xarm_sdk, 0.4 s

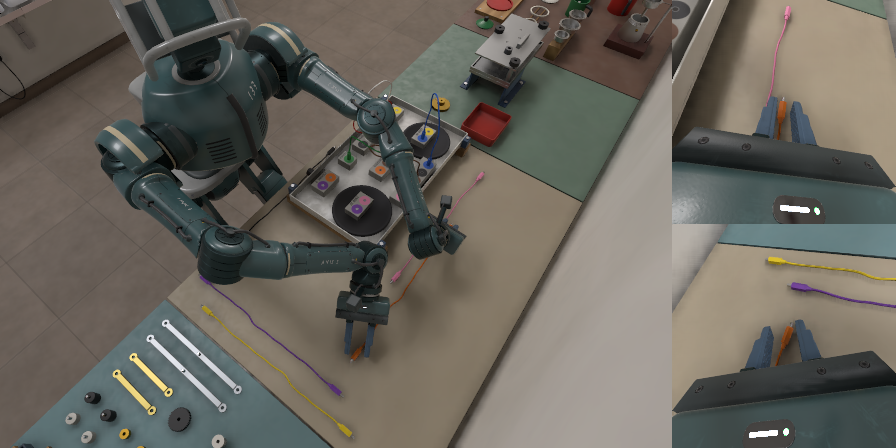R 610 -177 33, 38 -66 -64, -87 -50 -1, 32. L 606 223 34, 1 76 -65, 100 -1 0, 20. Base. Camera 712 -374 924, -33 40 -86, 78 63 0
right.set_servo_cartesian([609.8, -176.5, 32.9, -179.5, -50.0, -60.6])
right.set_gripper_position(248)
left.set_servo_cartesian([606.1, 223.1, 33.8, 179.7, -49.7, 89.7])
left.set_gripper_position(156)
base.move(0.0, 0.0, 0.0)

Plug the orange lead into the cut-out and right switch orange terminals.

right.set_servo_cartesian([610.9, -174.6, 12.9, -179.4, -50.0, -60.5])
right.set_gripper_position(218)
left.set_servo_cartesian([606.9, 222.8, 14.0, 179.6, -49.7, 89.8])
base.move(0.0, 0.3, 0.0)
